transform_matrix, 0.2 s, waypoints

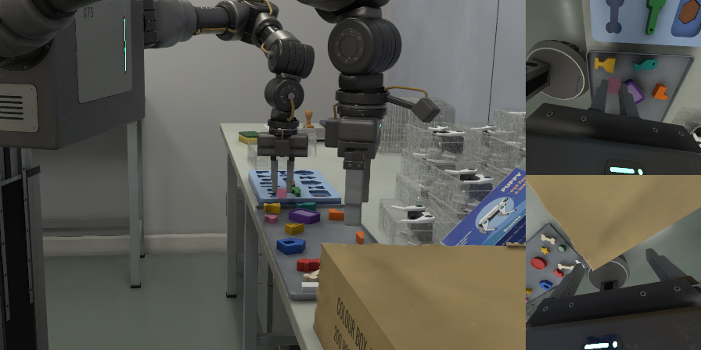R 582 -206 204, 0 0 -100, 0 -100 0, 110. L 364 402 70, 0 -1 -100, 99 16 0, 21. Camera 656 -1138 452, -21 95 -22, 98 22 2
right matrix: 1.000 0.000 -0.001 0.582 0.000 -1.000 0.000 -0.206 -0.001 0.000 -1.000 0.204; gripper: 0.110
left matrix: -0.155 0.988 0.003 0.364 0.988 0.155 -0.010 0.402 -0.010 0.002 -1.000 0.070; gripper: 0.021

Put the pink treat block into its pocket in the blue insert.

right matrix: 1.000 -0.002 0.000 0.582 -0.002 -1.000 0.000 -0.206 0.000 0.000 -1.000 0.204
left matrix: -0.241 0.971 -0.002 0.340 0.971 0.241 0.001 0.467 0.001 -0.001 -1.000 0.070; gripper: 0.000
